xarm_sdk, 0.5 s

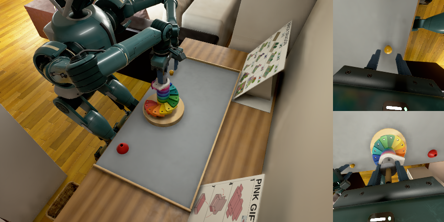R 407 -64 969, 0 0 -100, -2 -100 0, 38. L 361 201 809, 0 0 -100, -97 24 0, 44. Base. Camera 638 -686 1564, -21 59 -78, 95 32 -1
right.set_servo_cartesian([407.0, -64.1, 968.8, -179.9, -0.2, -1.4])
right.set_gripper_position(293)
left.set_servo_cartesian([361.4, 200.6, 809.3, 179.9, 0.1, -104.1])
left.set_gripper_position(339)
base.move(0.0, 0.0, 0.0)

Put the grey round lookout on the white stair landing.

right.set_servo_cartesian([407.1, -64.1, 967.6, -180.0, 0.1, -1.4])
right.set_gripper_position(540)
left.set_servo_cartesian([361.5, 200.6, 809.1, 179.8, 0.1, -104.1])
